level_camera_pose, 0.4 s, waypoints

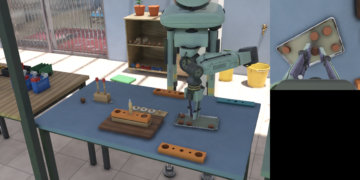R 264 775 1353, 0 100 0, -69 0 72, 24. Base. Camera 826, -2 42 91, 100 6 0
R566694588500600500431500572024 B500500500

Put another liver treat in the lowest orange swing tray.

R537673591500600500447500585022
